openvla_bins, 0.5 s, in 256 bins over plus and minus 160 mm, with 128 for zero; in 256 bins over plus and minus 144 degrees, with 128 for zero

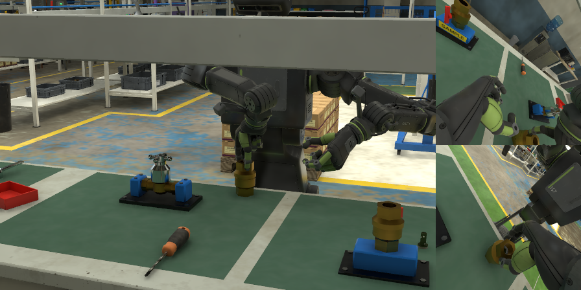R 73 49 1602, 0 97 25, -18 -24 95, 38, tips 15 20 124, 23 73 125, 6 73 125, -10 43 56, -22 42 50. L 208 24 1465, -92 23 31, 12 -60 79, 30, tips 16 -16 107, 16 -78 107, 6 -44 74, -10 -40 66, -21 -39 60. Base. Camera 1410, 0 -97 -24

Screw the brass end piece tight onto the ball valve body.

128 127 129 128 155 135 63 128 128 128 128 128 128 128 128 128 128 128 128 128 128 128 136 139 197 112 129 126 79 128 128 128 128 128 128 128 128 128 128 128 128 128 128 128 128 128 128
